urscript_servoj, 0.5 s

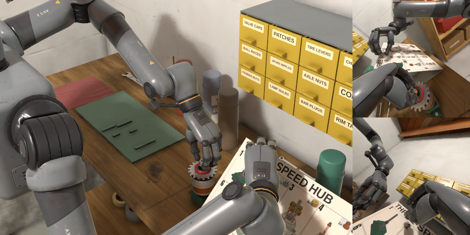R joints -11 22 41 120 109 -71 -57, 472 -359 1131, 62 55 -56, 40 39 83, 12, tips 17 32 124, 25 61 124, 6 61 124, -14 61 121. L joints 103 27 -99 102 101 -27 -1, 447 -196 1043, 1 0 -100, 1 100 0, 21, tips 17 -28 124, 25 -66 125, 6 -66 125, -13 -40 67. Torso joints 754. Base. Camera -139 -918 1780, 48 68 -54, 80 -60 -5
servoj([-0.1860, 0.3857, 0.7076, 2.0980, 1.9080, -1.2373, -0.9869]) # right
rq_move(222) # right
set_thumb([0.017, 0.032, 0.124]) # right
set_index([0.025, 0.061, 0.124]) # right
set_middle([0.006, 0.061, 0.124]) # right
set_ring([-0.014, 0.061, 0.121]) # right
servoj([1.7950, 0.4662, -1.7301, 1.7727, 1.7639, -0.4671, -0.0106]) # left
rq_move(199) # left
set_thumb([0.017, -0.028, 0.124]) # left
set_index([0.025, -0.066, 0.125]) # left
set_middle([0.006, -0.066, 0.125]) # left
set_ring([-0.013, -0.040, 0.067]) # left
set_torso([0.754])
set_base([0.000, 0.000, 0.0000])

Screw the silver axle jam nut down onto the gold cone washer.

servoj([-0.1847, 0.3866, 0.7052, 2.0981, 1.9053, -1.2355, -0.9850]) # right
set_thumb([0.017, 0.032, 0.123]) # right
set_index([0.025, 0.061, 0.125]) # right
set_middle([0.006, 0.061, 0.125]) # right
servoj([1.9100, 0.4666, -1.9218, 1.8945, 1.0712, -0.3951, 1.0409]) # left
set_thumb([0.017, -0.029, 0.124]) # left
set_base([0.000, 0.000, -0.0002])
